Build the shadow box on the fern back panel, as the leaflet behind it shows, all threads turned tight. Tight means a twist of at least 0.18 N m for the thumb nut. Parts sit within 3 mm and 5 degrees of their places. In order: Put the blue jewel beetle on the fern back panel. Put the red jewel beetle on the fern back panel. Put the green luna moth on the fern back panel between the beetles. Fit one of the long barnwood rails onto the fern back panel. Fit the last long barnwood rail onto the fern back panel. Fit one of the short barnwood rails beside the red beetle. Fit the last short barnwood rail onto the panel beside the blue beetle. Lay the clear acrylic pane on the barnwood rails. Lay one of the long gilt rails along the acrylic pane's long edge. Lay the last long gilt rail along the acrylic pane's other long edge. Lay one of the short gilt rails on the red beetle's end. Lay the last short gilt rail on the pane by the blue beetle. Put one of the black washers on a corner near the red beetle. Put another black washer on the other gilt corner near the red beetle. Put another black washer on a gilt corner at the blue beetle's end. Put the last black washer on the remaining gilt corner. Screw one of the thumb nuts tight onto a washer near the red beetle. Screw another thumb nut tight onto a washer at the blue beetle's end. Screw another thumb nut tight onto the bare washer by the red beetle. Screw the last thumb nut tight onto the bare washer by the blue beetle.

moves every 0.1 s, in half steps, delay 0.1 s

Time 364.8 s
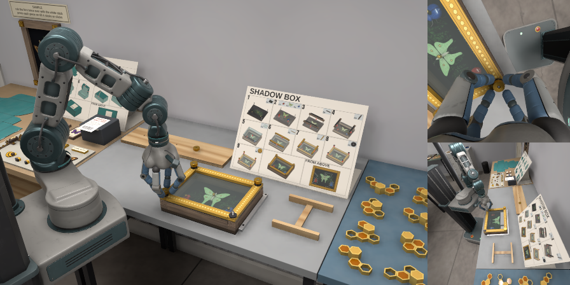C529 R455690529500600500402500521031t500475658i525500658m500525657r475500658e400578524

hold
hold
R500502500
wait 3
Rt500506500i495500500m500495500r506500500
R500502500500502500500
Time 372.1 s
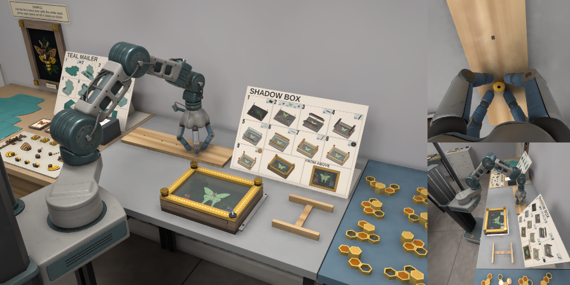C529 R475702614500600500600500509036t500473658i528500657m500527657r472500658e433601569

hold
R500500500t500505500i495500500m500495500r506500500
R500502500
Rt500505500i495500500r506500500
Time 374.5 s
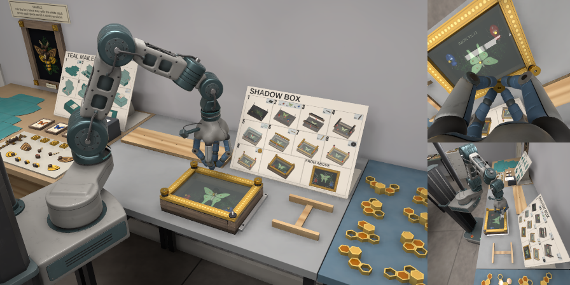C529 R493683548500600500515500599018t500482656i519500657m500519657r482500657e432580536

R535500372500424500500
R535500372500424500500
R534500374498426499500
R531502381498430499500
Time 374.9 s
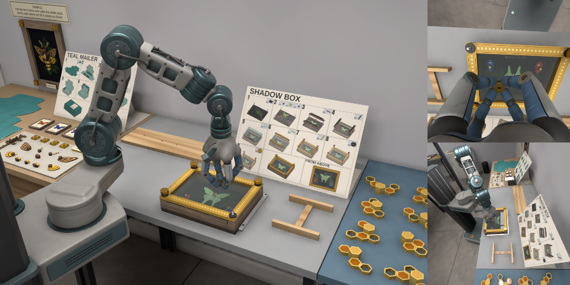C529 R501683521500600501462499592018t500482656i519500657m500519657r482500657e439579526

R528504395498438499500
R520512424498454499500
R512518453498472499500
R506514481498486499500
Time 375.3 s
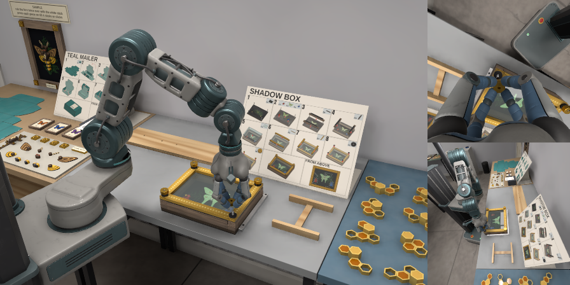C529 R506685501500600501429500571018t500482656i519500657m500519657r482500657e447579518

hold
hold
hold
hold
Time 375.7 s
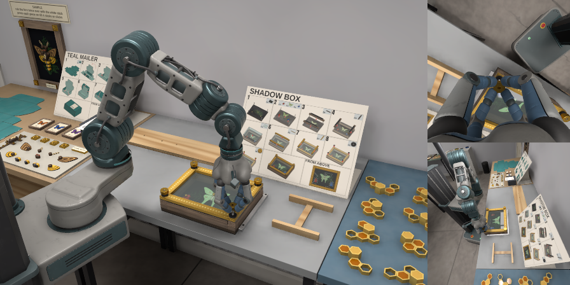C529 R506686500500600500427500568018t500482656i519500657m500519657r482500657e449580516

R500500500500488500500e497506503
R499502502500474500500
R498504504500468500500
R499508502500470500500
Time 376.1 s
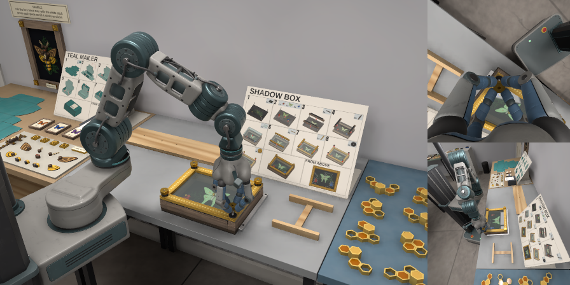C529 R506686500500600500419500559018t500482656i519500657m500519657r482500657e448581517

R500512500500480500500
R500514500500490500500
R500510500
hold
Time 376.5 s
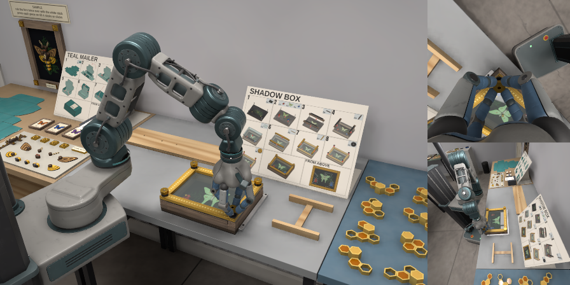C529 R506689500500600500412500548018t500482656i519500657m500519657r482500657e450581516

hold
hold
R500502500
R500506500
R500508500
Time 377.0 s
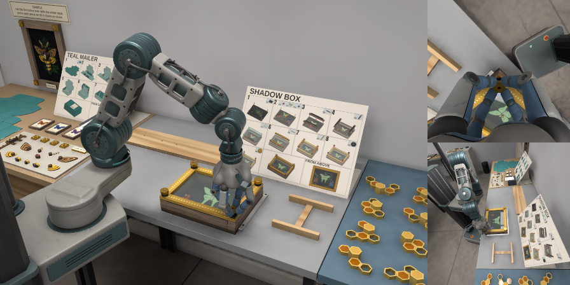C529 R506689500500600500412500548018t500482656i519500657m500519657r482500657e450582516

R500506500500502500500
R500504500500518500500
R498502499500542500500
R498502499500576500500t500512494i478501487m501479488
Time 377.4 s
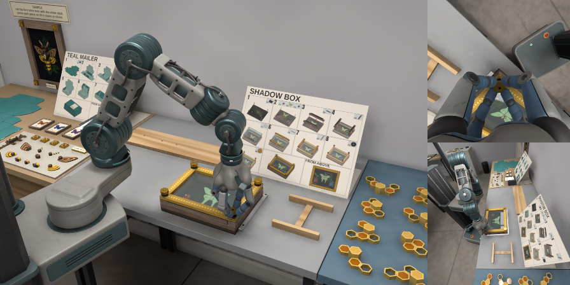C529 R506690500500600500417500556018t500482656i519500657m500519656r482500657e450582516

R498502499500604500500
R498502499500618500500
R500502500500620500500
R500502500500620500500
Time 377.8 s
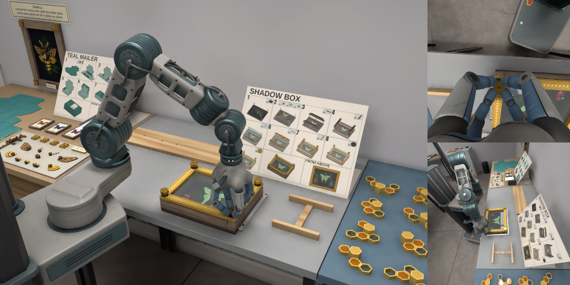C529 R506690500500600500477500597018t500482657i519500657m500519656r482500657e450582516

R498502499502620501500
R498502499502620501500
R498502499500620500500
R498502499500620500500
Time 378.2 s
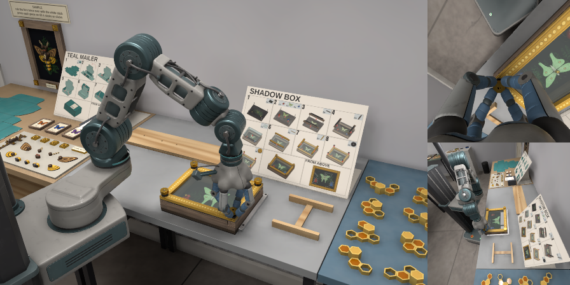C529 R506690500500600500559500581018t500482657i519500657m500519656r482500657e450582516

R498502499500620500500e497506503
R500502500502620501500
R497502501502620501500
R500502500502620501500
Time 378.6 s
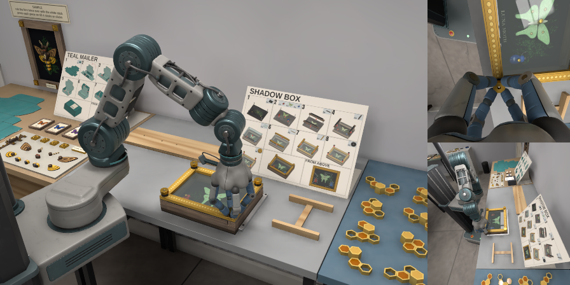C529 R506690500500600500600500506018t500482657i519500657m500519656r482500657e450583516

R499502502500620500500
R499502502500620500500
R499502502500620500500
R499502502500620500500
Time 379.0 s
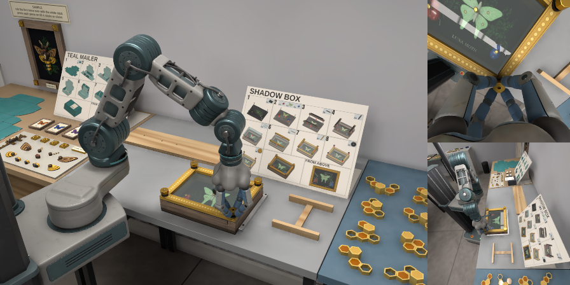C529 R506690500500600500568500427018t500482657i519500657m500519656r482500657e450583517

R500502500500620500500
R500502500500618500500
R500500500500620500500
R500500500501620498500e495506502
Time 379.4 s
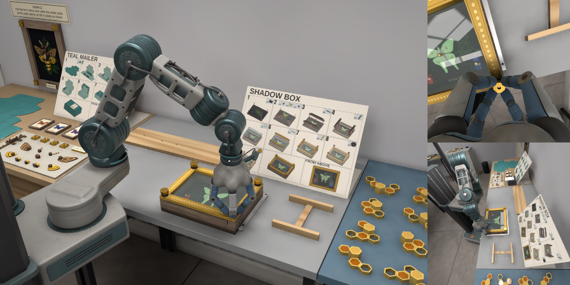C529 R506690500500600500489500401018t500482657i519500657m500519656r482500657e450583517

R500502500501620498500
R500500500500620500500
R500500500500620500500
R500500500500620500500
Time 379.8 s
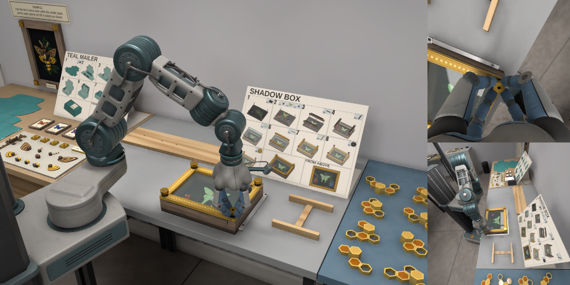C529 R506690500500600500411500455018t500482657i519500657m500519656r482500657e450583517

R500500500500612500500
R500500500500570500500i478500488m501479489
R500500500500526500500m501479488
Rm501479488
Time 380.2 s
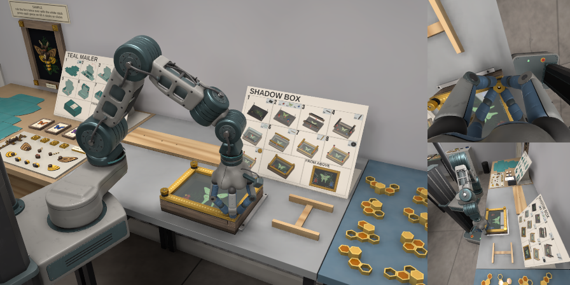C529 R506690500500600500400500506018t500482657i519500657m500519656r482500657e450583517

R500500500500500500500m501479489
Rt500509496i483500491m501484492r517500491
Rt500503499i494500498m500495498r506500498
R500500500500496500500t500499500i501500500m500501500r499500500
R498500499500490500500t500497500i503500500m500503500r497500500
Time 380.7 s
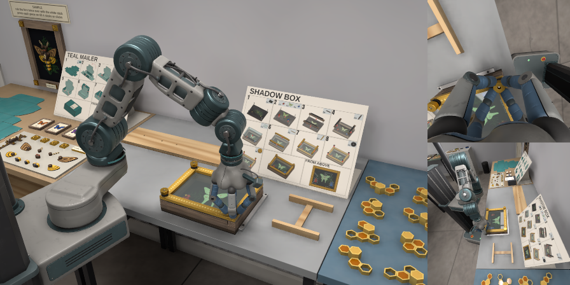C529 R506690500500600500400500506020t500481657i520500657m500520657r481500658e450583517

R498500499500476500500t500496499i504500499m500504499r496500499
R500500500500440500500
R500500500500404500500i501500500m500501500
R500498500500386500500t500499500r497500500e497504501
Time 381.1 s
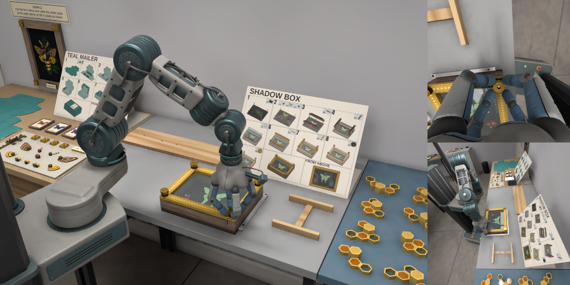C529 R506690500500600500406500465028t500477656i524500656m500524656r477500657e450583517

R501498498500380500500t500499501i501500501m500501501
R500498500500378500500t500499501
R500498500500378500500t500499501
R500500500500378500500
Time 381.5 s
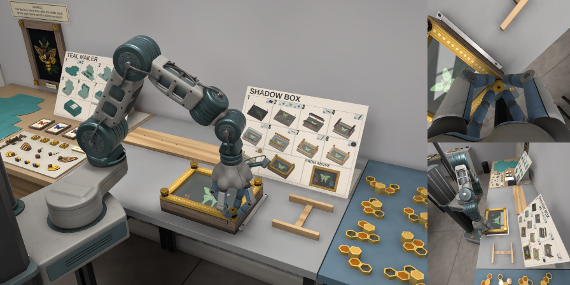C529 R506690500500600500457500410029t500476657i524500657m500524657r475500657e449583517

R500500500500378500500t500499500m500501500
R501500498500378500500i501500500
R501498498500378500500
R500500500500378500500
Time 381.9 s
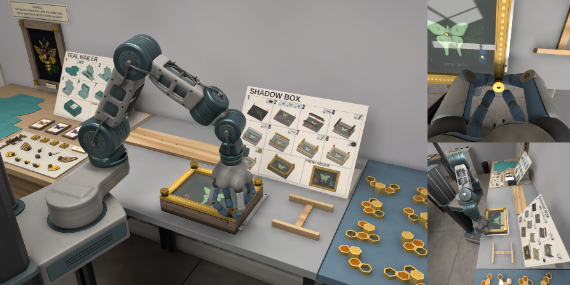C529 R506690500500600500543500410031t500475657i525500657m500525657r475500657e450583517

R500500500500378500500e497502501
R500500500500378500500
R499500502500378500500
R500500500500378500500
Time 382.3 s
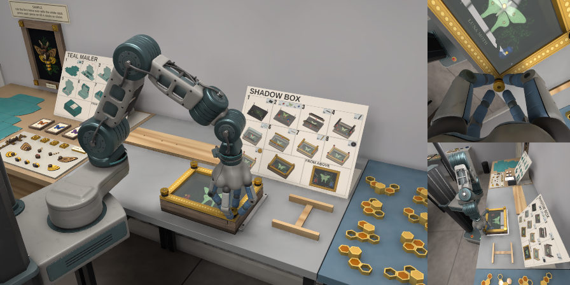C529 R506690500500600500597500477031t500475657i525500657m500525657r475500657e449583516

R500500500500380500500
R500500500500380500500
R500500500498378499500
R500500500498378499500e498506504
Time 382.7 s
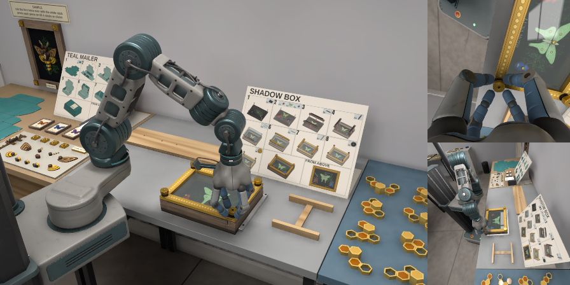C529 R506690500500600501579499561031t500475657i525500657m500525657r475500657e450582516

R500500500500378500500
R499500502499378502500
R501500498498378499500
R500500500498378499500
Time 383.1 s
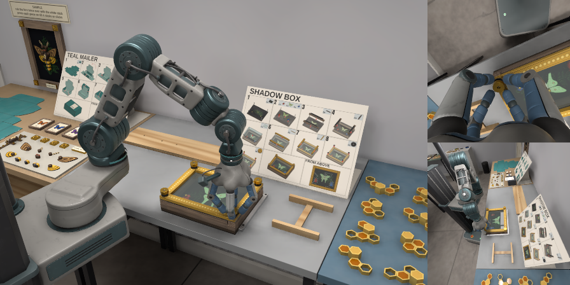C529 R506690500500600500491500600031t500475657i525500657m500525657r475500657e450582516

R499498502500378500500
R500500500500378500500
R501500498500386500500
R500500500500428500500
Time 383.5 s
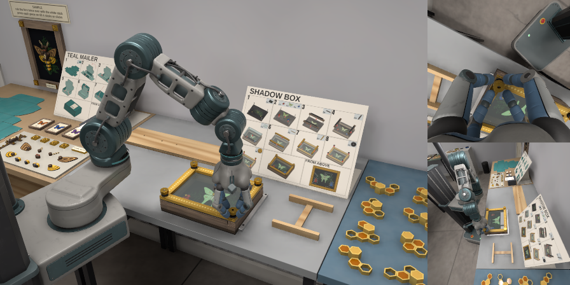C529 R506690500500600500424500565031t500475657i525500657m500525657r475500657e450582516

R500500500
R500500500500496500500
hold
hold
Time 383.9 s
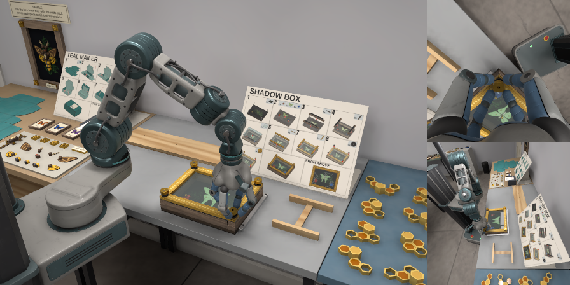C529 R506690500500600500412500547031t500475657i525500657m500525657r475500657e451581516

R500500500500502500500t500504500i496500500m500496500r504500500
R500500500500504500500
R500500500500510500500t500504500i496500500r504500500
R500500500500524500500t500504500i495500500m500496500r504500500
R500500500500560500500t500502500m500496500r504500500
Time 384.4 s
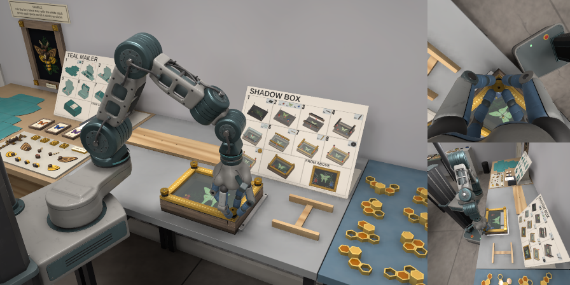C529 R506690500500600500414500550025t500478657i522500657m500522657r478500657e450581516

R500500500500596500500t500502499i496500498m500496498r504500498
R500502500500614500500t500507496i488500494m500488494r512500494
R500502500500620500500t500513493i481500489m500481489r519500489
R500500500500622500500t500513493i480500488m500480489r520500488e497508503
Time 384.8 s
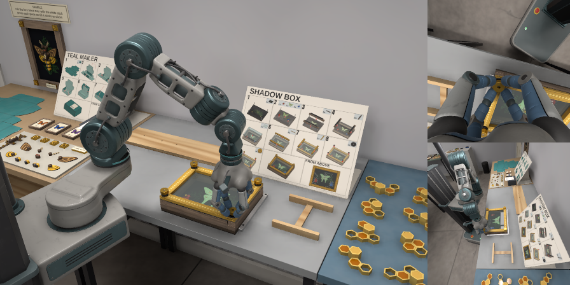C529 R506690500500600500457500590020t500480657i520500657m500519657r480500657e450582516

R500498500500622500500i480500489r520500489
R500498500500622500500
R500498500500622500500
R500498500500622500500
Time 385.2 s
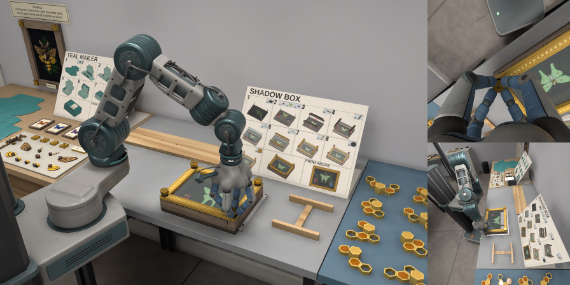C529 R506690500500600500543500590018t500481656i519500656m500519656r481500656e450583516

R500498500500622500500
R500498500500622500500
R500498500500622500500
R500498500501622498500
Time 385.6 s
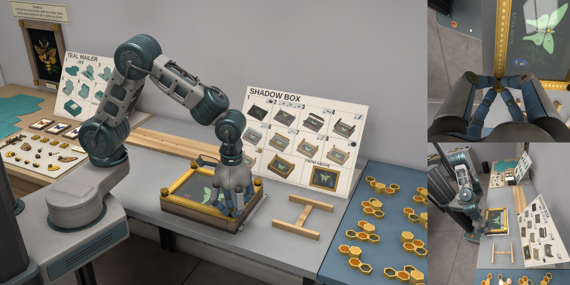C529 R506690500500600499597500523018t500481656i519500656m500519656r481500656e450582517

R500498500501622498500
R500498500500624500500
R500498500502624501500
R500498500501622498500e497508501
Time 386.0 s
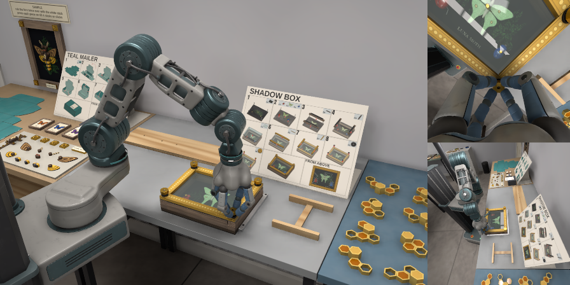C529 R506690500500600499579500439018t500481656i519500656m500519656r481500656e450582517

R500498500501622498500
R500498500500622500500
R500500500500622500500
R500498500500622500500
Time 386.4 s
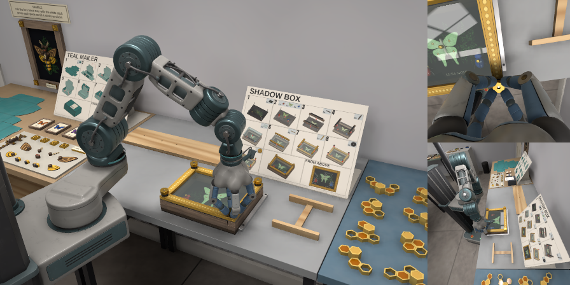C529 R506690500500600500502500400018t500481656i519500656m500519656r481500656e450583517

R500498500500622500500
R500498500500622500500
R500498500500622500500
R500498500501622498500
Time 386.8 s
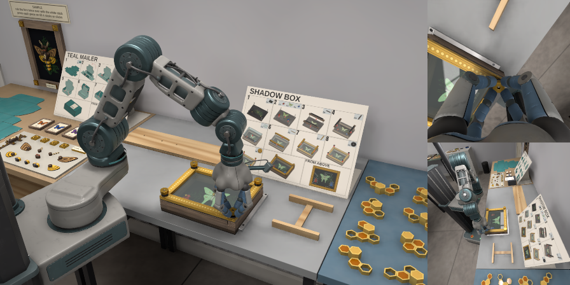C529 R506690500500600500423500436018t500481656i519500656m500519656r481500656e450583517

R500498500500614500500
R500498500500572500500
R500498500500528500500
hold
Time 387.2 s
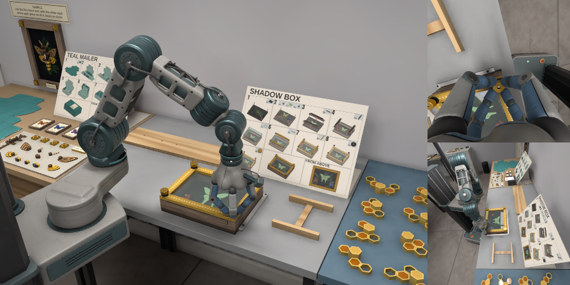C529 R506690500500600500400500505018t500481656i519500656m500519656r481500656e450583516

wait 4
R500496500
hold
hold
Rt500506497i490500495m500490495r510500495
R500496500500498500500t500499500i501500500m500499500r501500500
R500496500500490500500t500498500i502500500m500502500r498500500
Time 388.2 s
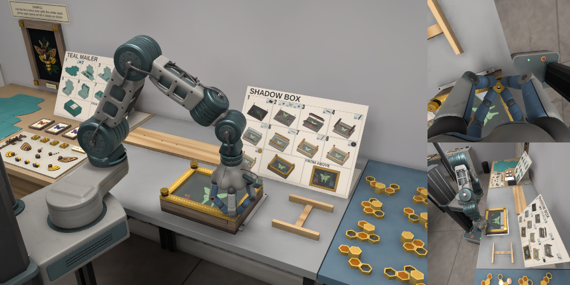C529 R506690500500600500400500507018t500481656i519500656m500519656r481500656e450583516

R500496500500476500500t500496500i504500500m500504500r496500500
R500498500500440500500e495502502
R500500500500404500500t500498500
R500500500500386500500t500499500i502500500m500502500r498500500
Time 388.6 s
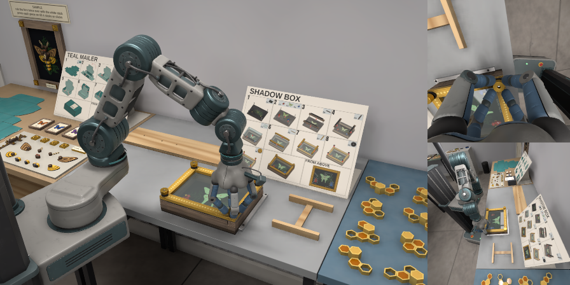C529 R506690500500600500401500485026t500477656i522500657m500522656r478500656e449583517

R500500500500380500500t500499500i502500500m500502500r498500500
R498500499500378500500t500498501i502500501m500503501r497500501
R498500499500378500500t500498501i502500501
R500500500500378500500t500498501e499506502
